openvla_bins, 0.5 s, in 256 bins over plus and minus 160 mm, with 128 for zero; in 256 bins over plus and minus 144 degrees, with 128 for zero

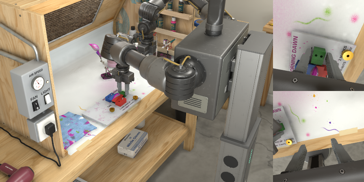R 54 -143 1858, 1 85 53, 58 -44 69, 59. L -69 2 1843, 0 84 53, 81 31 -49, 35. Base. Camera 1025, -1 -85 -53

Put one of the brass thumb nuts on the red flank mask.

109 172 109 128 125 126 108 109 119 77 128 128 128 82 128 128 128
